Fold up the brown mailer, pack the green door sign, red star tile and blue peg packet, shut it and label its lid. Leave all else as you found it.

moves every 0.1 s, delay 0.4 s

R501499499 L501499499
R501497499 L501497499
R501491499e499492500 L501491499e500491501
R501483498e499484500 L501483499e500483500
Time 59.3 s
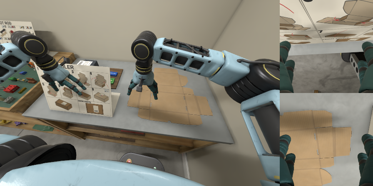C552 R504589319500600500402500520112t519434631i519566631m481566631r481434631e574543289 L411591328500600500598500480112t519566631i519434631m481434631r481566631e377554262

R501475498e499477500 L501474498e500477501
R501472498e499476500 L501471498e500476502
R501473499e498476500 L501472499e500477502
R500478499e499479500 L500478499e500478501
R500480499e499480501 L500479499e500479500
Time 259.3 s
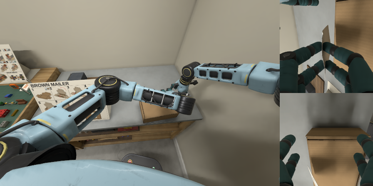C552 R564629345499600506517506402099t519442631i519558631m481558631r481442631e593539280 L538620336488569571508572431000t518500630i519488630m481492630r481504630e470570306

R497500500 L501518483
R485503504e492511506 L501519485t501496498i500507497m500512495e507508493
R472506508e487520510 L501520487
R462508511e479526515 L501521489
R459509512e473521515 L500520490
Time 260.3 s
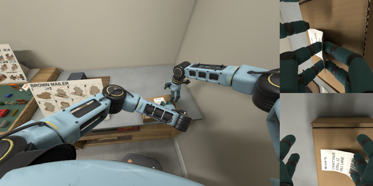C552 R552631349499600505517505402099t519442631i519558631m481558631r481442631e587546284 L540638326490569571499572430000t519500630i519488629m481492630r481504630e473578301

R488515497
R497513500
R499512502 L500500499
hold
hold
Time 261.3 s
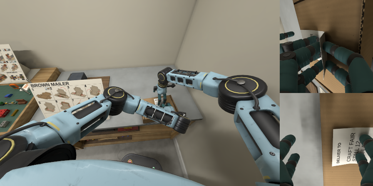C552 R536642351499600504517504401103t519442631i519561630m481561630r481442631e573556289 L540641325490570571499571430000t519501630i519488629m481492631r481504630e474580300

Rm500494502 Lt500499500m500498500r500499500
Ri500493502m500493502 Li500498499m500498499r500499499
Ri500492502 Lm500498500
Ri500492503 Li500497500m500498500r500498499
Ri500491503m500492503 Lt500499499i500496500m500498499
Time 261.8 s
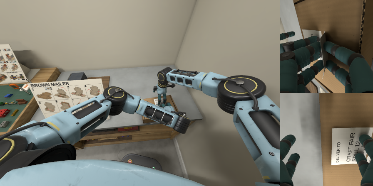C552 R536642351499600503517503401102t519442631i519561630m481560630r481442631e573556289 L540641325490570571500571430000t519502630i519487629m481490631r481505631e474580301

hold
hold
Ri500491502m500492502
Ri500490502
Lm500496501
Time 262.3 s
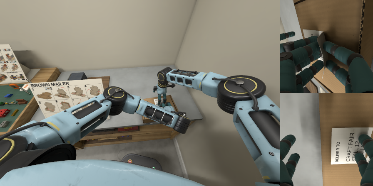C552 R536642351499600503517503401102t519442631i519560631m481560631r481442631e573556289 L540641325490569571499572430003t519502631i519483629m481488630r481506631e474580301

Rm500492502
Ri500490502m500492502 Lm500496501
Lm500496500
Rm500491502 L499499498
Ri500490502 L500499498
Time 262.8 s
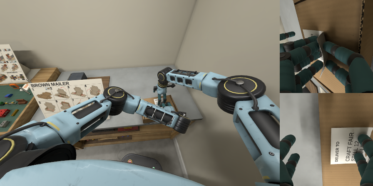C552 R536642351499600503517503401101t519442631i519559631m481559631r481442631e572556289 L540641325490569571499572430005t519502630i519482629m481486630r481506631e474580301

L500499497
hold
hold
Ri500489502
L500499498
Rm500491502
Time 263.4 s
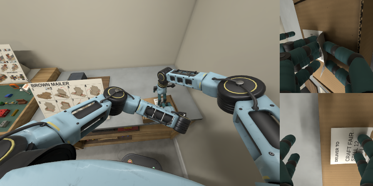C552 R536642351499600503517503401100t519442631i519559631m481559631r481442631e572556289 L540641325490569571499572430005t519502630i519482629m481481630r481506631e474580301

L500499498
Lm500499501
Rm500490502 L499499498
hold
hold
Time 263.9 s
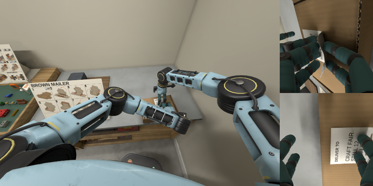C552 R536642351499600503517503401100t519442631i519558631m481559631r481442631e572556289 L540641325490569571499572430004t519502630i519482629m481481630r481506631e474580301

hold
R499500500500500500500 L499500500
hold
Rm500492501
Ri500495501m500495500
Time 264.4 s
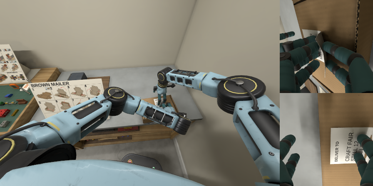C552 R536642351499600503517503401100t519442631i519558631m481558631r481442631e572556290 L540641324490569571499572430004t519501630i519482629m481480631r481506631e474580301

Ri500496501m500497500
Ri500498501m500499500
Rm500501500 L500499498
Ri500499501m500502500
Ri500500501m500503500 L500499497
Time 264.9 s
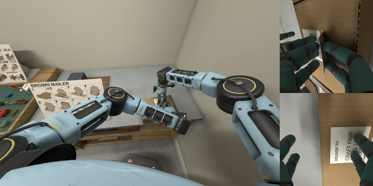C552 R536642350500600501517501401095t519442631i519553632m481553632r481442631e572556289 L540641324490569571499572430004t519501630i519482629m481480631r481504631e474580300

Ri500501500m500503500
Rm500503500
Ri500501500m500503500
Ri500501499m500503499 L500499498
Ri500502499m500503499
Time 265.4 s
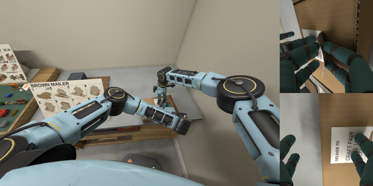C552 R536642351500600502517502401096t519442631i519554632m481554632r481442631e572556289 L540641324490570571499572430004t519501630i519482629m481480631r481505631e474580300

Ri500502499 L500500498
Ri500502500 L499500498
Ri500502500
Ri500503500 L499499498
Rm500501500
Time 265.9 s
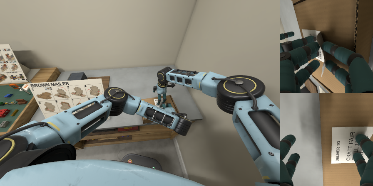C552 R536642351500600502517502401098t519442631i519556632m481557631r481442631e572556289 L540641323490570571499572430004t519501630i519482629m481480631r481505631e475580300

L500499498
L500499498
hold
L500499498
hold
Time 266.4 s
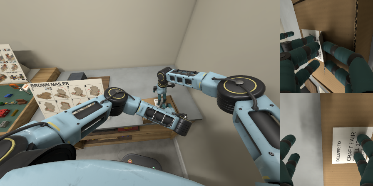C552 R536642351499600502517502401100t519442631i519558631m481559631r481442631e572556289 L540641323490570571499572430004t519501630i519482629m481480631r481505631e474580300

Ri500500499m500499500
Ri500499499 L499499498
hold
Ri500499500m500498500 L499500498
L499500498
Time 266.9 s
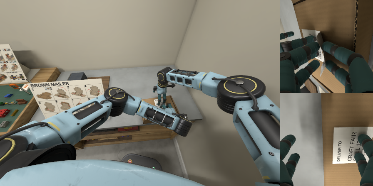C552 R536642350499600502517502401101t519442631i519559631m481560631r481442631e572556289 L540641322490570571499572430004t519501630i519482629m481480631r481505631e475580300

Ri500499501
Rm500498501 L500499498
hold
Ri500498501m500498501 L500499498
hold
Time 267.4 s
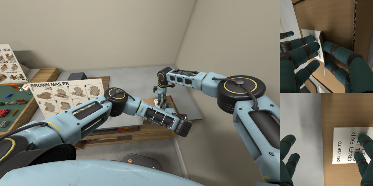C552 R536642350499600502517502401101t519442631i519559630m481559630r481442631e572556289 L540641322490569571499572430004t519501630i519482629m481480631r481505631e475580300

Rm500497501
hold
Ri500497501
hold
hold
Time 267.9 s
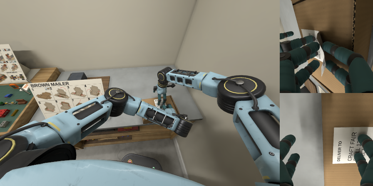C552 R536642350499600502517502401101t519442631i519559631m481559631r481442631e572556289 L540641322490569571499572430004t519501630i519482629m481480631r481505631e475580299

R500503500503500500500
R499505501505501500500
L499499498
hold
Ri500495501m500496501
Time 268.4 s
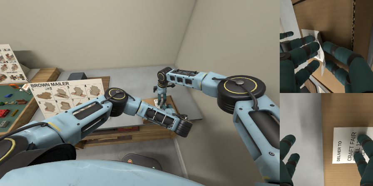C552 R536642350499600502517502401100t519442631i519558631m481558631r481442631e572556289 L540641322490569571499572430004t519501630i519482629m481480631r481505631e475580300

Rm500495501
R499506500503500501500 L500500499i500500501
Ri500494501 L500500499
Rm500495502
Rm500494502 Li500500501
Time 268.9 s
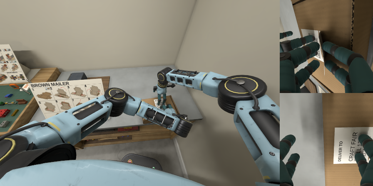C552 R536642351500600504516504401102t519442631i519560631m481560631r481442631e573556289 L540641322490569571499572430004t519501630i519482629m481480631r481504631e475580300

Ri500493502 L499500499
hold
L500499499i500499501
Ri500492502m500493502 L500499499
hold
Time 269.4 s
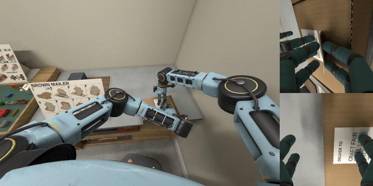C552 R536642351499600504516504401101t519442631i519560630m481559630r481442631e573556290 L541641321490569571499572430004t519501630i519481630m481480631r481504630e475581300

Ri500492503 L499500499
L499500499
Ri500491503m500492503 L499500499
hold
L500500499
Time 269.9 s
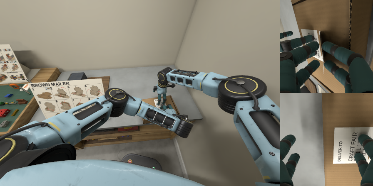C552 R536642351499600504516504401101t519442631i519559630m481559630r481442631e573556290 L541641321490569571499572430005t519501630i519480631m481480631r481504630e475581300

Ri500491502 L500500499
hold
Rm500492502
Ri500491502 L499500499
hold
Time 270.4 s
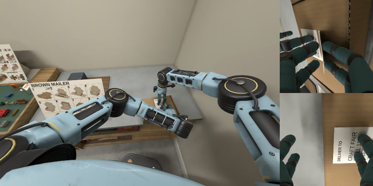C552 R536642351499600504516504401101t519442631i519559631m481559631r481442631e573556290 L541641321490569571499572430005t519501630i519480631m481480631r481504630e475581300

Ri500490502 L500500499
R499506501
Rm500492501 L500500499
hold
hold
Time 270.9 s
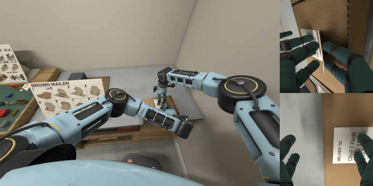C552 R536642351499600504516504401100t519442631i519559631m481558631r481442631e573556290 L541641320490569571499572430005t519501630i519480631m481480631r481504630e475581300

hold
hold
hold
L499500501
hold
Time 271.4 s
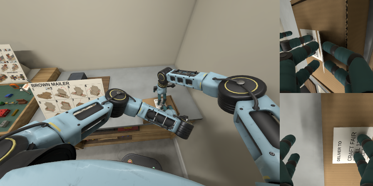C552 R536642351499600504516504401100t519442631i519558631m481558631r481442631e573556290 L541641320490569571499572430005t519501630i519480631m481480631r481504630e476581300

Rm500493502
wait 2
Rt500512500i500485500m500486500r500512500 L500498495t500515501i500504500m500504500r500512501
R500506501i500487500m500487500 L501496490
Rt500511500i500487500m500487500r500511500 L502493484
Rt500504500i500487501m500492501r500504500 L502492481
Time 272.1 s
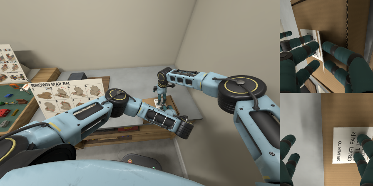C552 R536642351499600504516504401100t519442631i519558631m481558631r481442631e573556290 L541641320490569571499572430005t519501630i519480631m481480631r481504630e476581300

Rt500503500i500491501m500491501r500504500 L500490479
R500504502t500502500i500491502 L494487479
R500498500 L478482483499500500500e486493512
R500491497 L459479489496500499500e469490522
R501486493i500492501m500492501 L444480495491500499500e452481531
